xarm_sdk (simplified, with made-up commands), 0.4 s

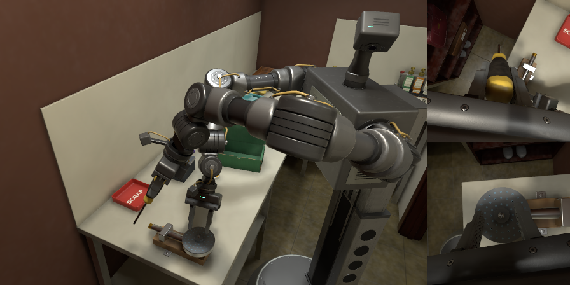R 537 129 137, 21 46 -86, 92 -40 1, 47. L 658 194 369, 46 -5 -89, -31 -94 -11, 29. Base. Camera 591 825 908, -11 -84 -53, -99 12 3
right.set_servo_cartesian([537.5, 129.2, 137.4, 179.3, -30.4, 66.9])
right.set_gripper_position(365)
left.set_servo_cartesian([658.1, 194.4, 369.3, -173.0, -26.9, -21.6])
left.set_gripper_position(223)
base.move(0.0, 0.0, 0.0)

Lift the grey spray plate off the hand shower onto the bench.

right.set_servo_cartesian([537.6, 129.0, 97.6, 179.3, -30.5, 66.9])
left.set_servo_cartesian([658.4, 194.1, 369.4, -173.0, -26.9, -21.6])
left.set_gripper_position(1)
